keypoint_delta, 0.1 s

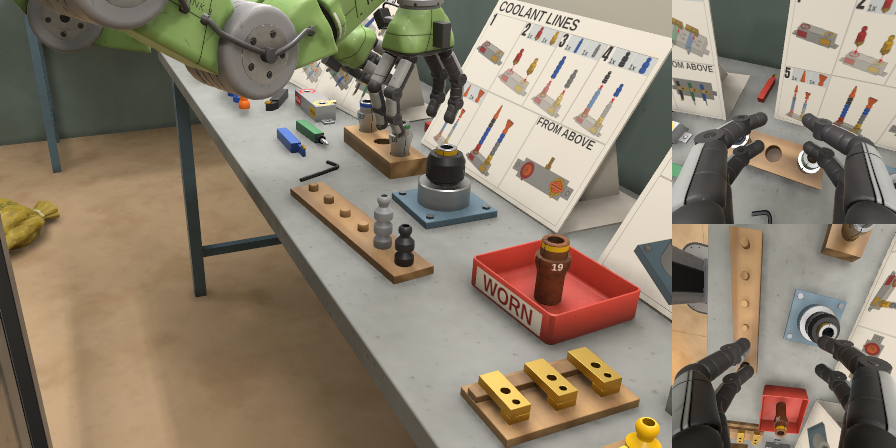R 110 294 953, 1 100 1, 82 -2 58, 75, tips 18 -45 147, 18 45 146, -18 45 147, -18 -45 147. L 88 300 1208, 64 60 48, 60 0 -80, 37, tips 18 27 146, 18 -26 146, -18 -31 147, -18 31 146. Base. Camera 456, 0 43 90, 100 0 0

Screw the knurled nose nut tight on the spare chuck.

R489500489494500495501502501t500500500i500501500m500500500r500500500 L500500500503500496498500503t500500500i500500500m500500500r500500500 B500500500
